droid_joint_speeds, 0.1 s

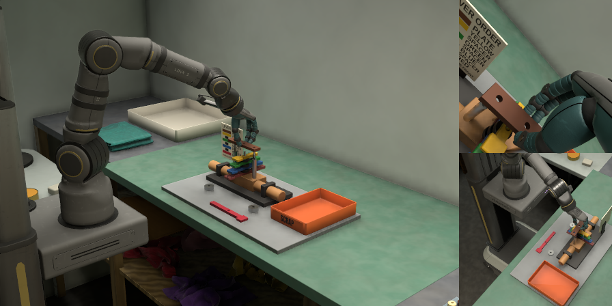R joints 57 8 44 111 8 28 -22, 506 -82 161, 0 0 -100, 100 1 0, 19, tips 13 23 104, 20 54 105, 6 54 105. Torso joints 528. Base. Camera -522 -1301 711, 59 73 -34, 78 -63 -1

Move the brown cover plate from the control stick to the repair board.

[0.54, -0.41, -0.03, 0.39, 1.34, 0.28, -1.71, 0.95, 0.000, 0.000, 0.000, 0.000, 0.000, 0.000, 0.000, 0.000, 0.000, 0.000, 0.000, 0.000, 0.00]
